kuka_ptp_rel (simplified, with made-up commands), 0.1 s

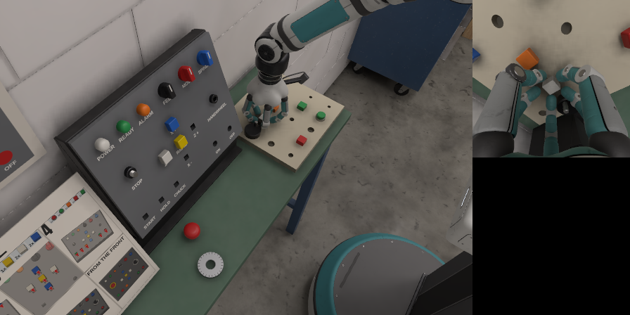R joints -4 51 89 0 40 -85, 652 41 19, 0 0 -100, 2 100 0, 34, tips 0 -25 146, 24 -8 146, 14 20 146, -15 20 147, -25 -8 147. Torso joints 774. Base. Camera 341 665 831, 30 -47 -83, -82 -58 4

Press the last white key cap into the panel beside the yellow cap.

GRIP(33.8)
